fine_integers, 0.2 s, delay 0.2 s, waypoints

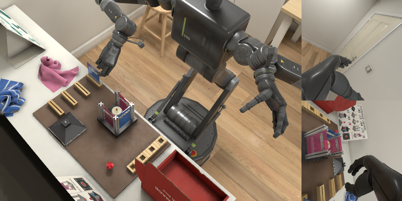R 424 -218 1033, 41 -35 -84, 76 64 10, 26, tips 15 26 124, 23 67 125, 7 67 125, -10 40 66, -21 39 60. L 365 460 1374, 98 11 -19, 12 -99 4, 96, tips 15 12 123, 21 -106 124, 4 -106 125, -13 -107 122, -28 -104 102. Base. Camera 969 537 2205, -42 -35 -84, -70 71 5
42381,-21849,103251,11232,23228,-1953,2580,1478,2623,12419,2340,6695,12488,663,6712,12502,-955,3980,6594,-2115,3881,5969,36516,45991,137350,-23755,-1872,-19720,9600,1502,1199,12308,2112,-10565,12424,396,-10618,12530,-1256,-10690,12154,-2815,-10437,10222,0,0,0

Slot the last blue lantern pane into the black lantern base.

40577,-29805,100454,16086,20654,-3380,2556,1568,2671,12417,2341,6682,12486,665,6706,12505,-958,3985,6534,-2058,3822,5868,36490,45969,137366,-23759,-1846,-19678,9600,1501,1194,12310,2112,-10562,12425,396,-10616,12531,-1257,-10692,12153,-2816,-10436,10223,-6,-26,-1
